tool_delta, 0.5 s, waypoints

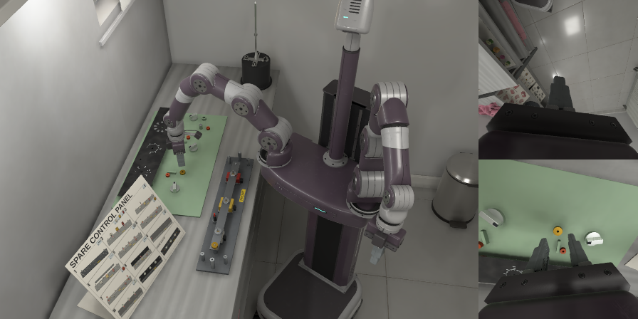R -290 1400 1466, 2 100 -2, 18 -2 -98, 39. L 351 1165 796, -14 98 -17, 78 0 -63, 0. Base. Camera 2309, -2 69 72, 100 3 0

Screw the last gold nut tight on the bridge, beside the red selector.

R498499566502499499500 L499500500500500500500 B500500500
